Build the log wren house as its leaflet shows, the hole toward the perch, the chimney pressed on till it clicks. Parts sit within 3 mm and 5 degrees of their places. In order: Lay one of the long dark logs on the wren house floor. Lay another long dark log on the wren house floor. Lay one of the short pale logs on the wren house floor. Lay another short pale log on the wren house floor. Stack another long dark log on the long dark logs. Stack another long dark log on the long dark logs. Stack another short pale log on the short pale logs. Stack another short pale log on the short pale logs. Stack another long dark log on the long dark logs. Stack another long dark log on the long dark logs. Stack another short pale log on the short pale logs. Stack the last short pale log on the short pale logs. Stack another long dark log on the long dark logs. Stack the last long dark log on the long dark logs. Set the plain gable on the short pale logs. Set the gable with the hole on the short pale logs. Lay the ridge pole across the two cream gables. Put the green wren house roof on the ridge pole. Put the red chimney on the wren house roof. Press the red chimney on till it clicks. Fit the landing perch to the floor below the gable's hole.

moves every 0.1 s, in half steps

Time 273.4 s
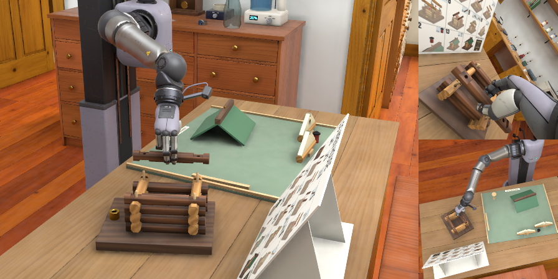C522 R481625521499600499495499400016t513525604i520553605m506553605r491536547e440570607

R499532486
R499522498
hold
hold
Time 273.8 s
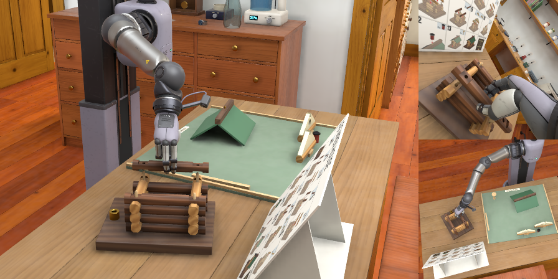C522 R481629519499600499496499400016t513525604i520553605m506553605r491536547e442572607

hold
R500498503
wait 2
R501500502497498500500
R500502503
R500506503
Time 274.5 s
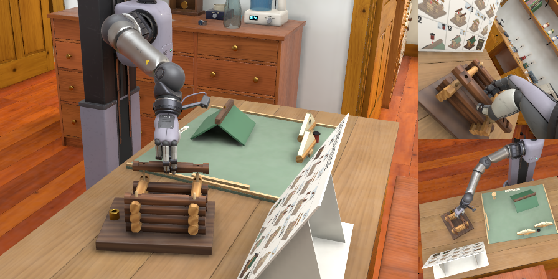C522 R481630519499600498497498400016t513525604i520553605m506553605r491536547e442572607

R498506501500500500500
R498508501
R500506503
R500508503
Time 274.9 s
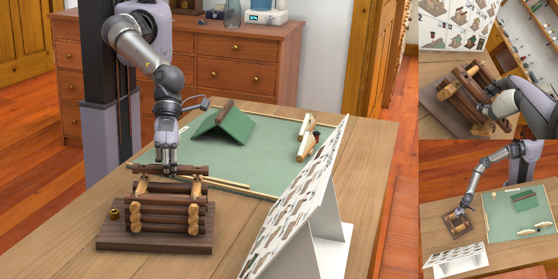C522 R481631519499600498497498400016t513525604i520553605m506553605r491536547e442573606

hold
R500502503
hold
hold
R499508506
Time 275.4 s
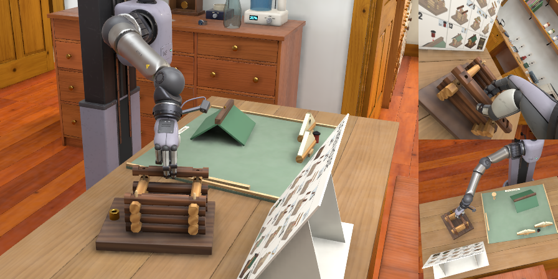C522 R481632519499600498497498400016t513525604i520553605m506553605r491536547e442573606

R499520506t500512497
R497526505
R498524504
R498514504
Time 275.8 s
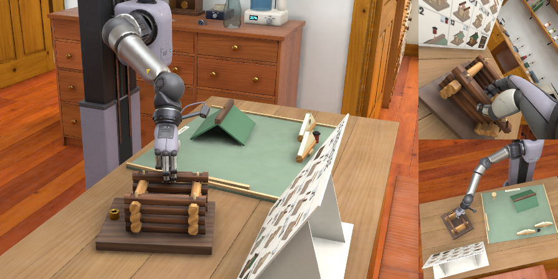C522 R481636519499600498497498400016t512525604i520553605m506553606r491536547e442574606

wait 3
Rt500506499i499497499m500497499
Rt500499500i500499500m500499500
Rt500499500i500501500m500501500
Rt500497500i500503500m500503500
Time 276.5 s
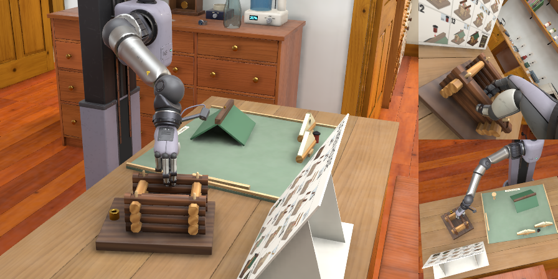C522 R481637519499600498497498400018t512524605i520554605m506554606r491536547e442575606

Rt500497500i500504500m500504500
Rt500496500i500504500m500504500
Ri500502500r500499503
Rr500498505
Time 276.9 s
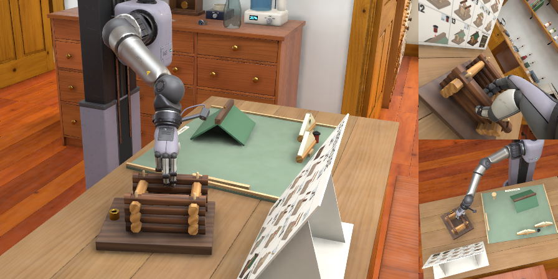C522 R481637520499600498497498400026t512520605i520559605m506559606r491536548e442575606

Rm499501499r500498506
Rr500499505
R500490503
R500474503r500500502
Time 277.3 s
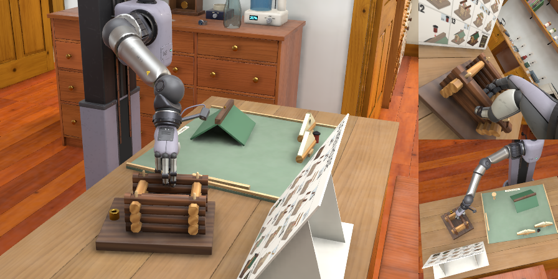C522 R481637520499600498497498400027t512519605i520559605m505559605r491534554e442575606

R509456514498496501500
R527444530500490500500e475476505
R554448556500480500500e468472505
R583464582500472500500e469476507
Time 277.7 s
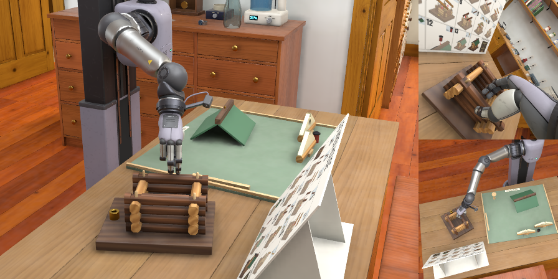C522 R485629523499600498502498400027t512519605i520559605m505560605r491534555e439571607

R604480601500464500500e482474507
R614492611500460500500e498476507
R615496615502460499500e512472508
R615498615502460499500e522476508
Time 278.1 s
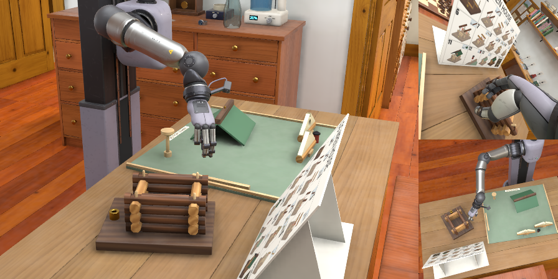C522 R503627541499600498523498403027t512519605i520559605m505560605r491534555e438566608

R615498615502460499500e535476508
R617498614503460500500e546478509
R617500614501458502500
R617500614501458502500
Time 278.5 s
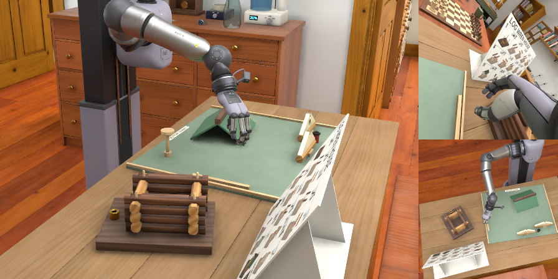C522 R523627560500600498545499411027t512519605i520559605m505560605r491534555e445562610

R615500615500458500500
R615500615502460499500
R615500615502460499500e576494523
R617500614502460499500e578500526
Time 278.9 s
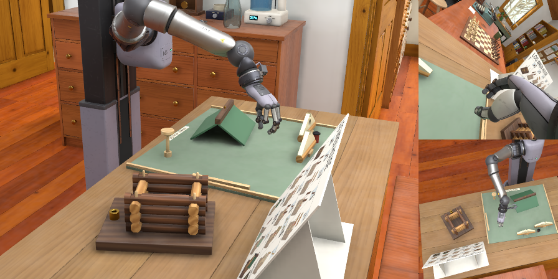C522 R542627579500600498565499424027t512519605i520559605m505560605r491534555e457558614

R617500614503460500500e581508529
R617498614502460499500e585510534
R611504610500460500500e585518537
R605512605500462500500e580526538
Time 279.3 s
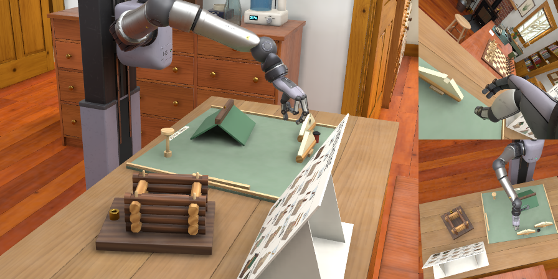C522 R562628598500600499581500442027t512519605i520559605m505560605r491534555e471560619

R584530586500468500500
R560546560502474499500
R534554535502484499500
R514548517
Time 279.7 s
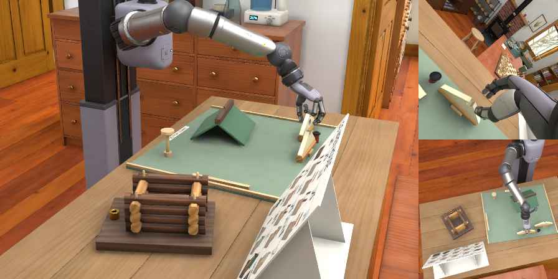C522 R574634610499600500590500456027t512519605i520559605m505560605r491534555e482566624

R504534507500496500500
hold
hold
R498500501
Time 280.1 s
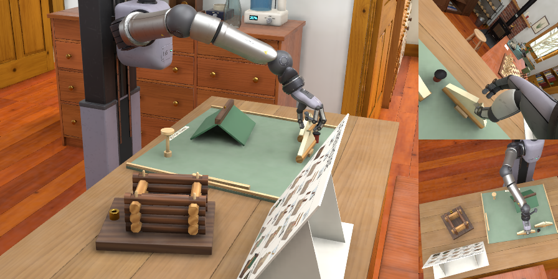C522 R574639610499600500591500457027t512519605i520559605m505560605r491534555e483568624

hold
hold
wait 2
R497516503t500504499i500499500m500499500
R497536503500500497500t501508498i499497499m500497499r500500499
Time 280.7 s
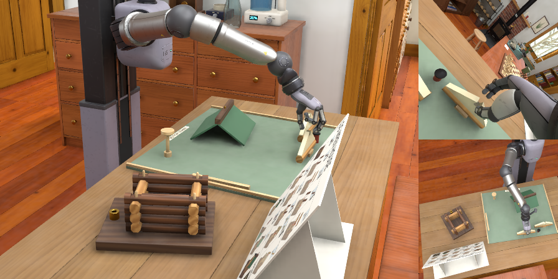C522 R574640610500600500590500457025t512521604i520558605m505559605r491534555e483568624

R497550503t500502500i500499500m500499500r500500501
R498548504t500504500i500498500m500498500r500500499
R500530503t500497501i500501501m500500501r500500501
R500514503
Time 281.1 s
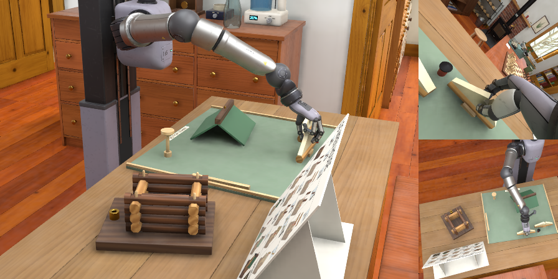C522 R574648610500600500590500457021t513524604i520557605m505558605r491534555e485571625

Ri500501500
Rt500498500
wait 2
Rt500505500i500495500m500495500
hold
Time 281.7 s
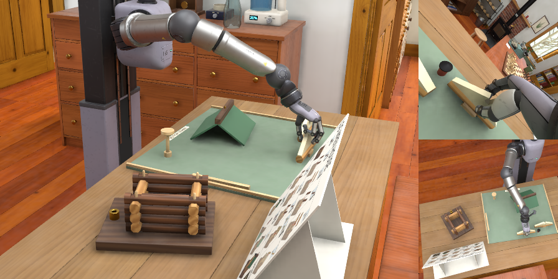C522 R574648610501600500590499457022t513522604i520557605m505557605r491534556e485572625

Rt500505500i500495500m500495500
Rt500504500i500495500m500495500
Rt500504500i500495500m500495500
Rt500504500i500495500m500494500
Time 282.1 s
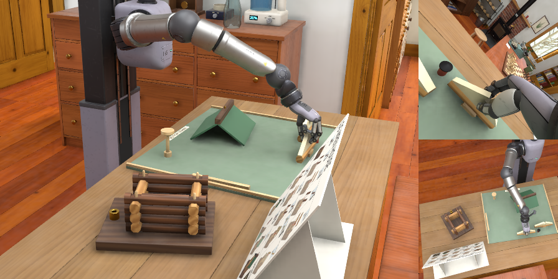C522 R574648610501600500590499457010t513527605i520550606m505550606r491534556e485572625

Rt500501500i500499500m500499500
Rt500506498i499498499m500498498r500500499
Rt501511496i499496498m500496497r500500497
Rt501512496i499495498m500495497
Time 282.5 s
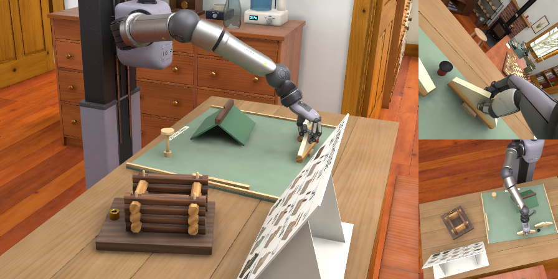C522 R574648610501600500590500457008t513528604i520549605m505549605r491534555e485572625

R498488504r500500497
R498470504i499494498m500494498
R500438503500498500500r500500498e482478491
R498406501500494500500r500500498e474468488
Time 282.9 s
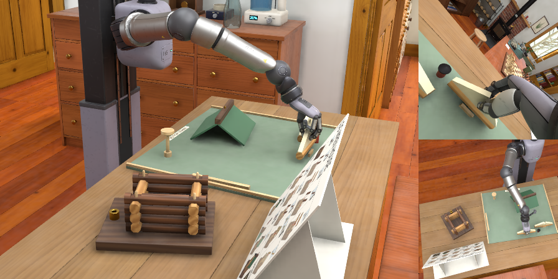C522 R574644610501600500591500458008t513529604i520549605m506549605r491534552e484570624

R496378498500490500500e465462485
R489358493500486500500r500501498
R471360474500484500500
R444380448500484500500
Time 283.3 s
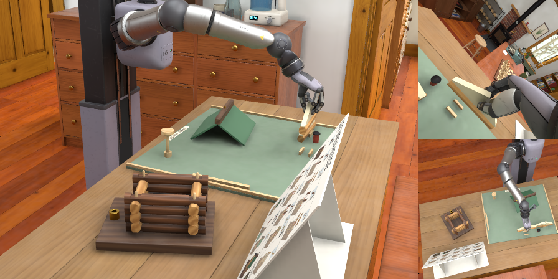C522 R573623609501600500593499464008t513529604i520549605m506549606r491535549e477563622

R422416424500484500500r500501498
R410452413500486500500
R416480416500486500500e423520457
R426494429500490500500e435524465
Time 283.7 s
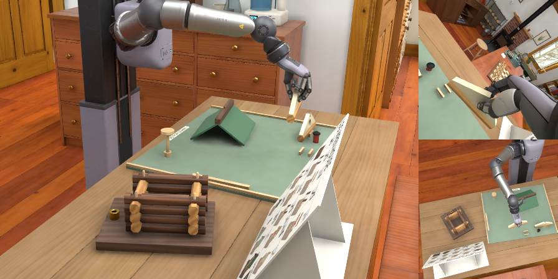C522 R559612595501600500596499472008t513529604i520549605m506549606r491535547e463562614

R447498448498492501500e455522477
R470498473
hold
hold
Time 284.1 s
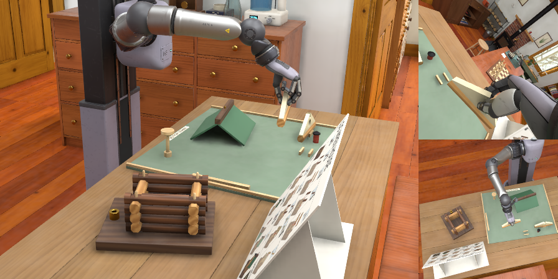C522 R553612588500600500597500476008t513529604i520549605m506549606r491535547e458565611

R498498501
R498498501
hold
hold
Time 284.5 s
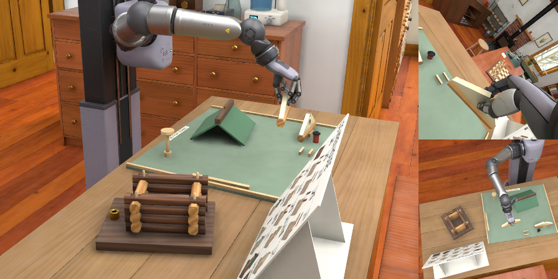C522 R552612588500600500597500476008t513529604i520549605m506549606r491535547e458565611

B499497500
B498489500
B496477500
B494464501
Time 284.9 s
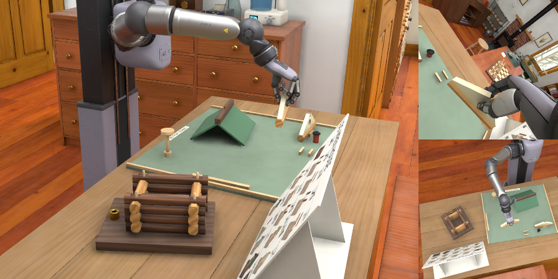C522 R551612585500600499597500476008t513529604i520549605m506549606r491535547e455565607

B492453501
B491445501
B490440501
B489437501
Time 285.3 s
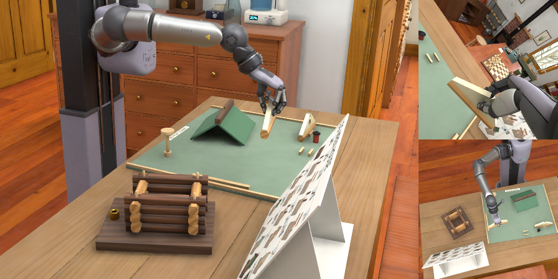C522 R539612564500600500597500476008t513529604i520549605m506549606r491535547e444565588

B489436501
B490438501
B490443500
B491450500
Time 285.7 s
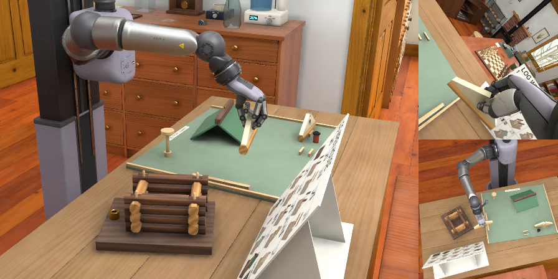C522 R525612541500600500597500476008t513529604i520549605m506549606r491535547e430565565

B493459501
B495470501
B497482500
hold
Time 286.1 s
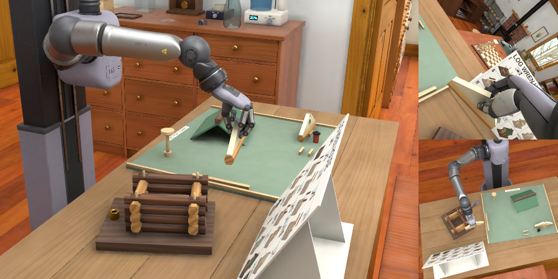C522 R517612529500600500597500476008t513529604i520549605m506549606r491535547e423565553

hold
hold
hold
hold
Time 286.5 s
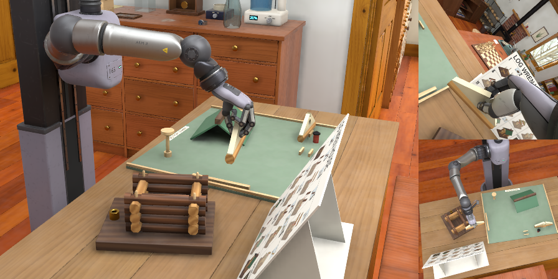C522 R518612530500600500597500476008t513529604i520549605m506549606r491535547e423565553

hold
hold
hold
R482498484500496500500
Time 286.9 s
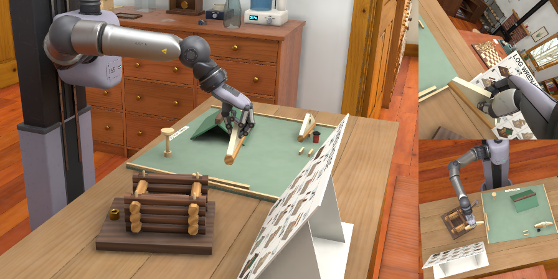C522 R518612530500600500597500476008t513529604i520549605m506549606r491535547e423565553

R462498464499492498500t502511497i499495499m499494497r500501500
R438498437499486498500
R424498423499482498500
R416500416499478498500
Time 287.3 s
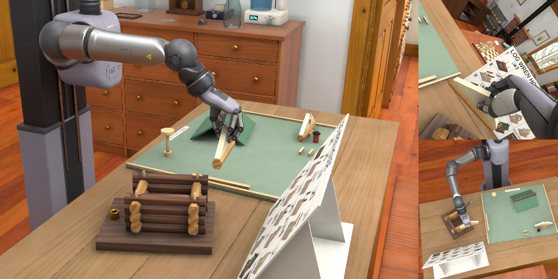C522 R509612521501600499598499483008t514529605i520549606m505549605r491536547e417568551

R418506420499480498500
R431518432499482498500
R449528451499486498500
R470534473
